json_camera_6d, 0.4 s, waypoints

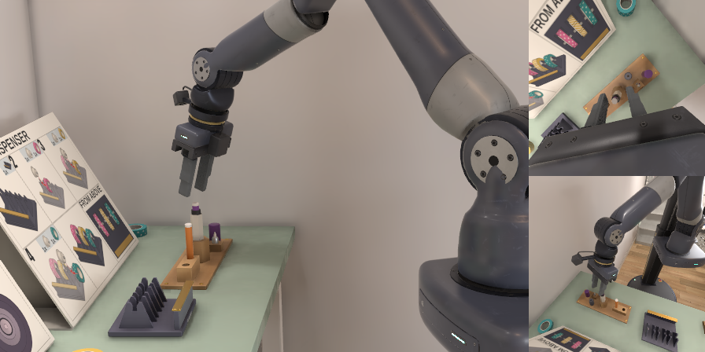R -127 18 1575, -22 90 38, 55 -21 81, 36. Camera 523, -4 -97 -23
{"arm": {"position": [-0.127, 0.018, 1.575], "rotation": [-0.808, -0.382, 0.449, 0.548, -0.209, 0.810], "gripper": 0.036}}

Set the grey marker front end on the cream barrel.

{"arm": {"position": [-0.135, 0.024, 1.615], "rotation": [-0.840, -0.133, 0.526, 0.542, -0.218, 0.811], "gripper": 0.036}}
